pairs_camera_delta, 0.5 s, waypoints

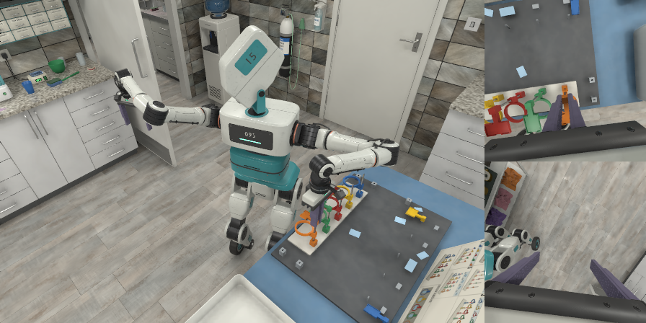R -522 -184 1579, 5 77 64, -91 -23 34, 128. L 270 219 1151, 7 79 61, -71 47 -53, 14. Base. Camera 1079, -5 -77 -64

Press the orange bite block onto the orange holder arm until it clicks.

R: position x=+0 y=+0 z=-2 rotation rx=+0.2 ry=+0.0 rz=+0.0 | L: position x=+0 y=+4 z=+3 rotation rx=+1.0 ry=-0.2 rz=+0.2 grip=-14 | base forward=+0 left=+0 turn_left=+0.0
